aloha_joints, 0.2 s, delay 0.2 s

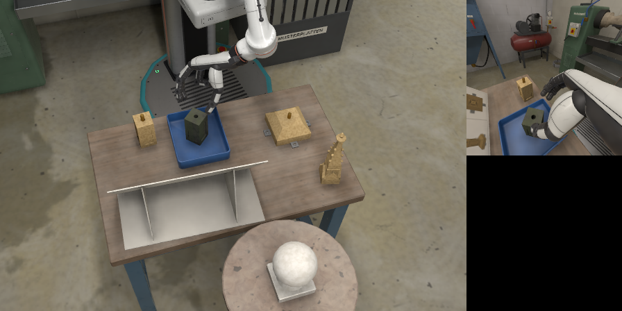R joints 8 29 106 -72 83 156, 548 -269 151, 28 -45 -85, -86 -52 -1, 79, tips 22 15 176, 34 116 178, 9 115 178, -15 58 85, -31 57 77. Torso joints 484. Base. Camera 1544 -648 1420, -50 26 -83, 44 90 2
[0.131, 0.510, 1.843, -1.264, 1.455, 2.726, 0.58, 0.022, 0.015, 0.176, 0.034, 0.116, 0.178, 0.009, 0.115, 0.178, -0.015, 0.058, 0.085, -0.031, 0.057, 0.077, 0.484, 0.000, 0.000, 0.000]

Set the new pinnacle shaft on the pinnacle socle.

[0.220, 0.625, 1.647, -1.265, 1.676, 2.698, 0.62, 0.022, 0.013, 0.177, 0.034, 0.119, 0.178, 0.009, 0.119, 0.178, -0.015, 0.057, 0.092, -0.030, 0.055, 0.084, 0.484, 0.000, 0.000, 0.000]
